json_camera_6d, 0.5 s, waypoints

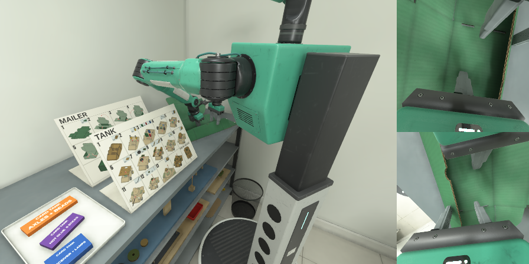R 112 -75 1250, -6 88 47, -61 -41 68, 55. L 5 -36 1251, 23 74 63, 63 38 -68, 0. Base. Camera 547, 3 -89 -45
{"right": {"position": [0.112, -0.075, 1.250], "rotation": [-0.788, 0.244, -0.565, -0.612, -0.408, 0.678], "gripper": 0.055}, "left": {"position": [0.005, -0.036, 1.251], "rotation": [0.742, -0.553, 0.377, 0.628, 0.377, -0.681], "gripper": 0.000}, "base": [0.000, 0.000, 0.000]}

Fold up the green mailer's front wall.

{"right": {"position": [0.154, -0.063, 1.215], "rotation": [-0.787, 0.249, -0.565, -0.614, -0.414, 0.672], "gripper": 0.055}, "left": {"position": [0.006, -0.022, 1.255], "rotation": [0.744, -0.548, 0.382, 0.626, 0.370, -0.687], "gripper": 0.000}, "base": [0.000, 0.000, 0.000]}
